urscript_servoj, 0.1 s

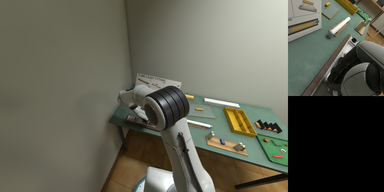R joints -44 32 97 -57 93 116, 500 260 57, 2 -1 -100, 6 -100 1, 1, tips 22 54 176, 33 76 178, 9 78 178, -14 57 94, -30 56 85. Torso joints 478. Base. Camera 22 175 751, 73 15 -67, 20 -98 0
servoj([-0.7688, 0.5598, 1.6965, -0.9888, 1.6266, 2.0275])
rq_move(252)
set_thumb([0.022, 0.054, 0.176])
set_index([0.033, 0.076, 0.178])
set_middle([0.009, 0.078, 0.178])
set_ring([-0.014, 0.057, 0.094])
set_little([-0.030, 0.056, 0.085])
set_torso([0.478])
set_base([0.000, 0.000, 0.0000])

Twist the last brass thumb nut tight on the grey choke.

servoj([-0.6871, 0.6867, 1.4988, -0.8834, 1.8665, 2.1449])
rq_move(240)
set_index([0.036, 0.087, 0.180])
set_middle([0.009, 0.081, 0.180])
set_ring([-0.014, 0.057, 0.095])
set_little([-0.030, 0.056, 0.084])
set_base([0.000, 0.000, -0.0003])
